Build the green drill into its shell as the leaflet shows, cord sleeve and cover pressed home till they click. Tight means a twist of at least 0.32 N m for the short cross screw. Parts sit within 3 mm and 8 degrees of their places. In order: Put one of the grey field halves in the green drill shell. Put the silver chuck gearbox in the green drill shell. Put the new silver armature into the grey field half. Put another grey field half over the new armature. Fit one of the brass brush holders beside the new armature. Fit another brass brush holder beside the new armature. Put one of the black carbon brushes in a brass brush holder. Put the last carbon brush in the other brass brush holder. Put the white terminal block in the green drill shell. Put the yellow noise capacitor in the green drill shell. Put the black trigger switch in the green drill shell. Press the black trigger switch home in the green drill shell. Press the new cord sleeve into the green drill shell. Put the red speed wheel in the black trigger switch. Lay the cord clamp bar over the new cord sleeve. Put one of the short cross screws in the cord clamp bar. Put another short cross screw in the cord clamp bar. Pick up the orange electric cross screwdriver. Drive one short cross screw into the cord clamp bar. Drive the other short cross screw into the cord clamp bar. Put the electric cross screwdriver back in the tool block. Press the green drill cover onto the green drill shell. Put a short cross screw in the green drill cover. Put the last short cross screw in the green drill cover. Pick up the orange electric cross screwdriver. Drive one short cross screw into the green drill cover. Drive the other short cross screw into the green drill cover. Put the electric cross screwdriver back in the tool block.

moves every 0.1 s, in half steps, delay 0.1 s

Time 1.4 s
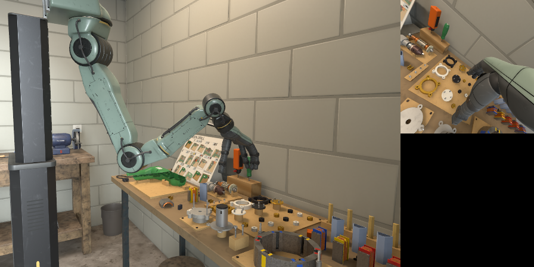C505 R534553508500600500583500556115t519487648i527625649m505626650r484626645e441543498

hold
R492504498500506500500
R479512494500514500500
R464520488500522500500
R452526486500530500500
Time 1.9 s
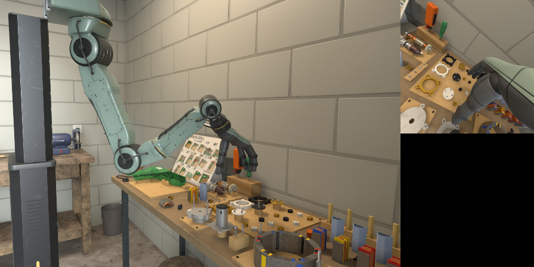C505 R531555507500600500587500550115t519487648i527625649m505626650r484626645e438544499

R448530485500536500500
R448532485500536500500
R454530486500530500500
R464524488498524500500
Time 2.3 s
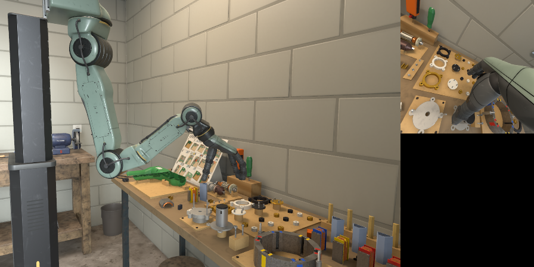C505 R519561504500600501597500526115t519487648i527625649m505626650r484626645e421549501

R477514491498516502500
R491506496
hold
R500500500500500500500
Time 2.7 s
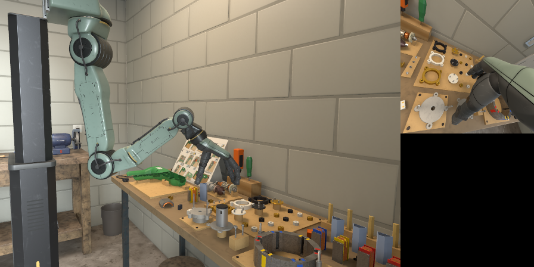C505 R515564502500600500599500516115t519487648i527625649m505626650r484626645e413550503

hold
B500500501
B500500505
B500500510
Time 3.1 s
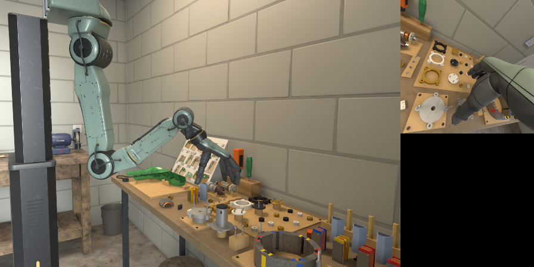C505 R515564503500600500599500516115t519487648i527625649m505626650r484626645e413550503

B499500515
B499500520
B499500524
R500500502 B499500528
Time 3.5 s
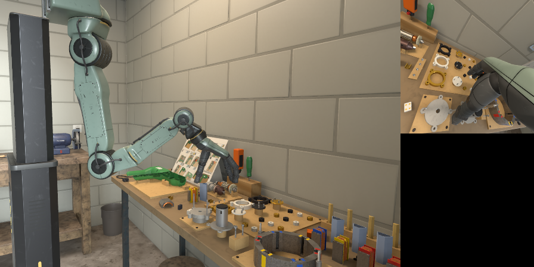C505 R514564509500600500598500521115t519487648i527625649m505626650r484626645e412550504

B499500533
B499500537
B499500541
B499500545
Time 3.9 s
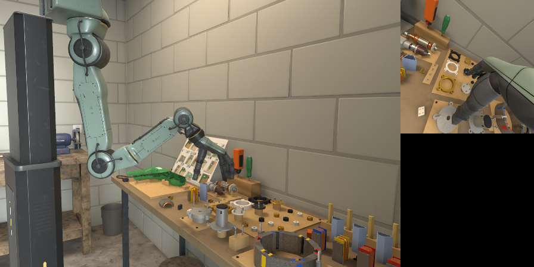C505 R512564523500600500595500532115t519487648i527625649m505626650r484626645e410550506

B499500548
B498500551
R500500502 B498500555
B498500558
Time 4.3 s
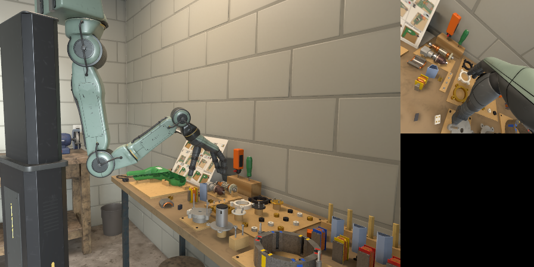C505 R505564541500600500589500546115t519487648i527625649m505626650r484626645e408550509

B498500560
B498500562
B498500565
B498500566
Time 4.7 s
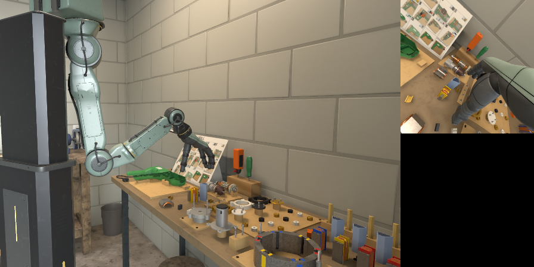C505 R493564562500600500579500562115t519487648i527625649m505626650r484626645e404550512

B498500567
B498500568
B498500570
B498500570
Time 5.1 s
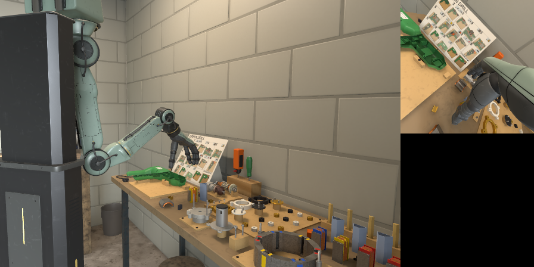C505 R475564583500600500564500577115t519487648i527625649m505626650r484626645e398550515

B497500570
B497500569
B498500568
B498500567
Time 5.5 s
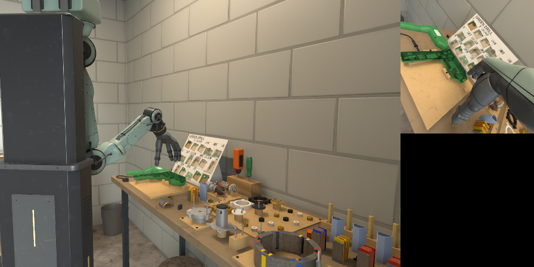C505 R453564599500600500546500589115t519487648i527625649m505626650r484626645e393550516

B498500567
B498500565
B498500563
B498500561
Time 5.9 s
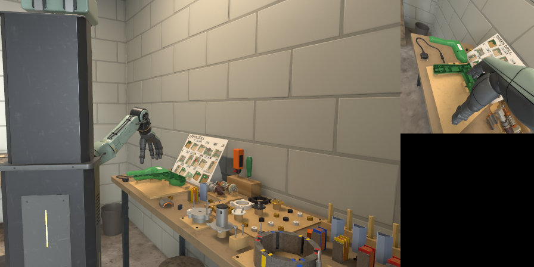C505 R429564610500600500527500596115t519487648i527625649m505626650r484626645e387550517

B498500558
B498500555
B498500552
B498500549
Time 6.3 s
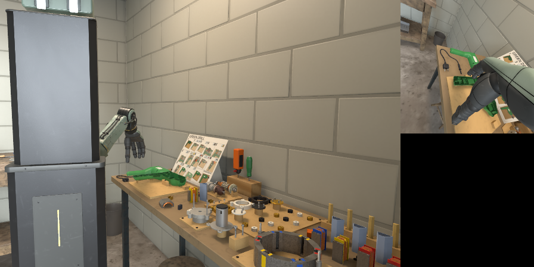C505 R407564615500600500510500600115t519487648i527625649m505626650r484626645e382550516

B499500546
B499500542
B499500537
R502500500 B499500533
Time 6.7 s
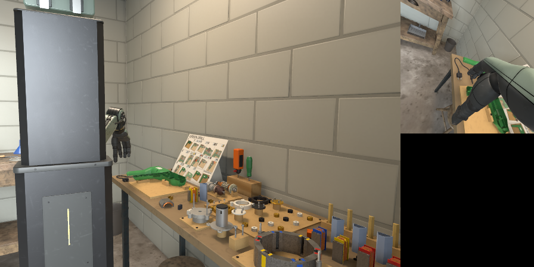C505 R390564617500600500496500600115t519487648i527625649m505626650r484626645e378550515

B499500530
B499500525
B499500520
B499500516
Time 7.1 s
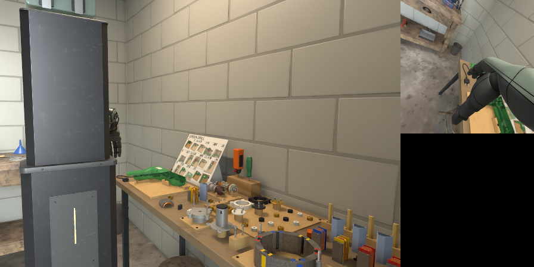C505 R379564616500600500487500599115t519487648i527625649m505626650r484626645e376550514

R502498500 B500500511
B500500506
R500500500 B501500502
B506500500
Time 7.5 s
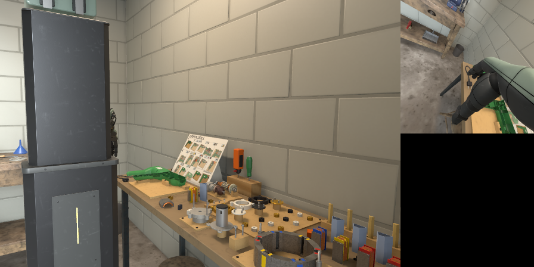C505 R375564616500600500484500599115t519487648i527625649m505626650r484626645e375550514

B515500499
B524500499
B531500499
B538500499
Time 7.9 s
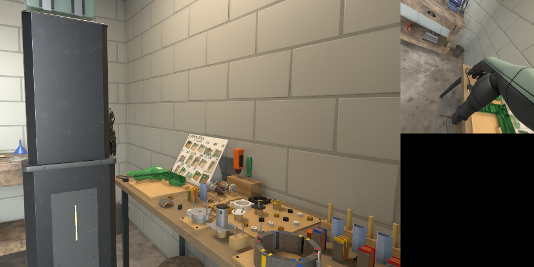C505 R371564622500600500484500599115t519487648i527625649m505626650r484626645e371550518

B545500499
B551500499
B555500499
B558500500
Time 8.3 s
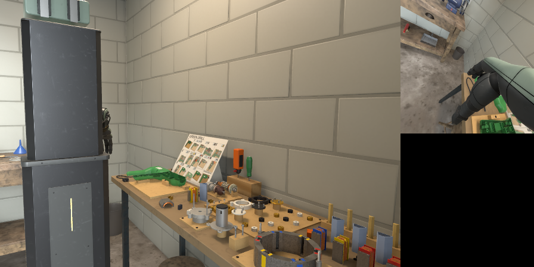C505 R359564639500600500484500599115t519487648i527625649m505626650r484626645e360550535

B560500500
B561500500
B560500500
B557500500
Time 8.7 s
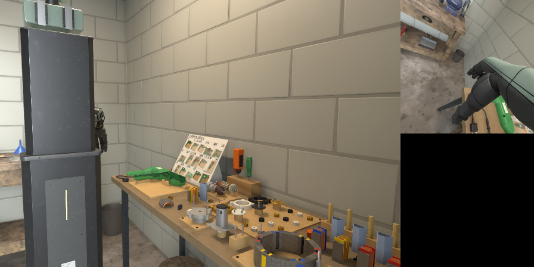C505 R344564662500600500484500599115t519487648i527625649m505626650r484626645e346550557

B555500500
B551500500
B545500500
B538500500
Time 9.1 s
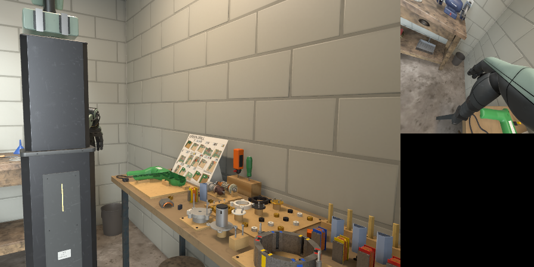C505 R331564682500600500484500599115t519487648i527625649m505626650r484626645e332550577

B532500500
B524500500
B515500500
B507500500
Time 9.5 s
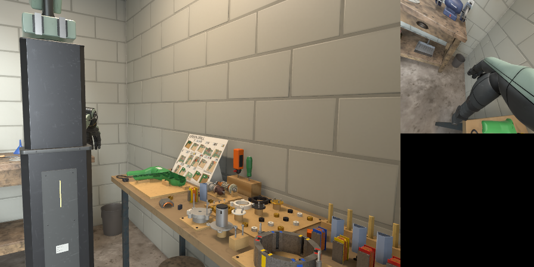C505 R324564693500600500484500599115t519487648i527625649m505626650r484626645e324550589

B502500498
B500500492
B499500485
B500500479
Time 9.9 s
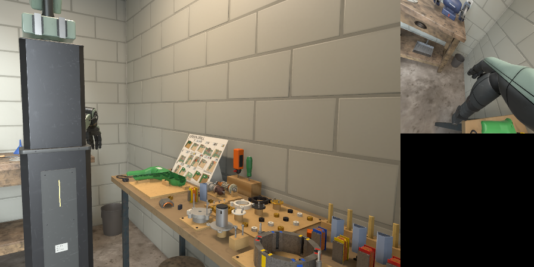C505 R326564693500600500486500599115t519487648i527625649m505626650r484626645e323550591

R502500502 B500500473
R502500500 B500500466
B500500460
B500500455
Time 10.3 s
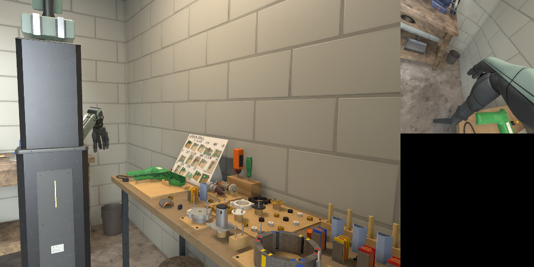C505 R338564693500600500495500600115t519487648i527625649m505626650r484626645e325550591

B500500451
B500500447
R502500500 B500500443
B500500439
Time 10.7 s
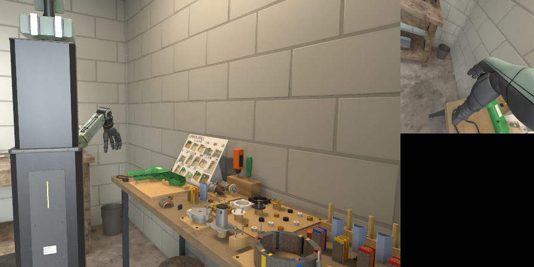C505 R358564691500600500511500599115t519487648i527625649m505626650r484626645e330550592

B500500437
B500500435
B500500433
B500500432
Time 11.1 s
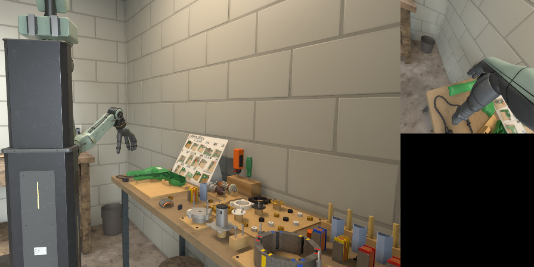C505 R383564683500600500530500595115t519487648i527625649m505626650r484626645e335550592

B500500433
B500500434
B500500435
B500500436
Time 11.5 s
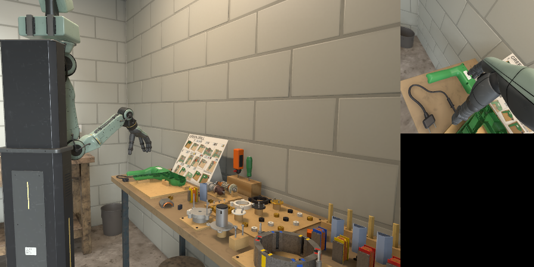C505 R407564670500600500549500587115t519487648i527625649m505626650r484626645e341550591

B500500439
B500500443
B500500447
B500500450
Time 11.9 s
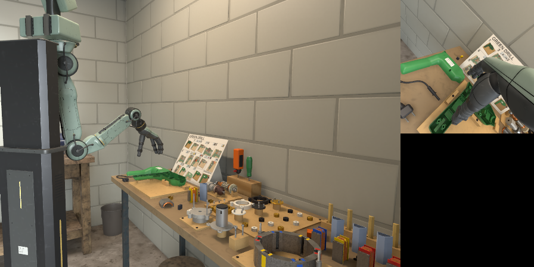C505 R425564655500600500565500576115t519487648i527625649m505626650r484626645e346550589

B500500455
B500500461
R498500502 B500500466
B500500472
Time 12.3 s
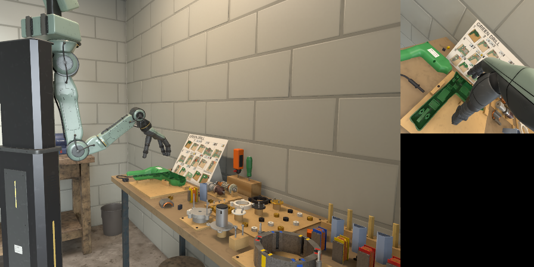C505 R436564641500600500574500567115t519487648i527625649m505626650r484626645e350550586

B500500479
B501500485
R500500502 B501500491
hold
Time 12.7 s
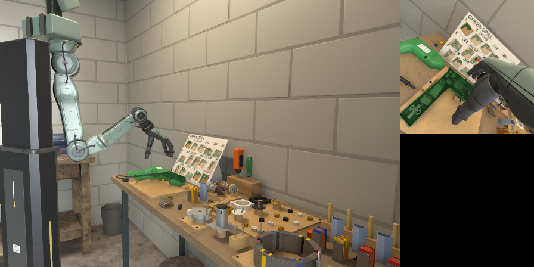C505 R441564635500600500578500562115t519487648i527625649m505626650r484626645e351550585

hold
hold
R492500498500510500500
R486502499500520500500
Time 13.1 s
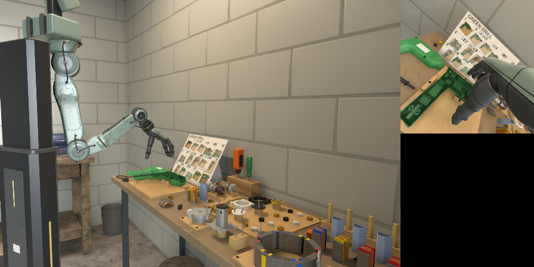C505 R441564635500600500579500561115t519487648i527625649m505626650r484626645e351550585

R481504502500526500500
R477502501500532500500
R476502499500534500500
R478504499500532500500
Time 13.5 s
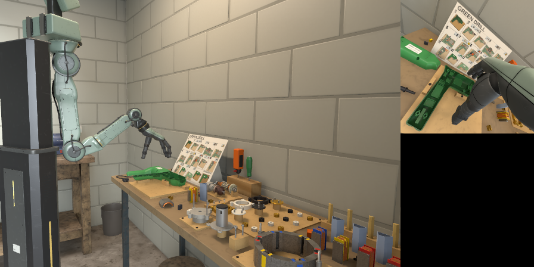C505 R436564635500600500590500543115t519487648i527625649m505626650r484626645e346550584

R482502500500528500500
R484504499500522500500
R492502498500512500500
hold
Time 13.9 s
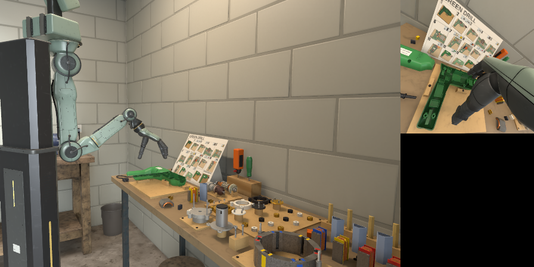C505 R432565635500600500597500524115t519487648i527625649m505626650r484626645e342550582

hold
R500500500
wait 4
Ri501500500r500490501
Ri502500500m502500500r500456495
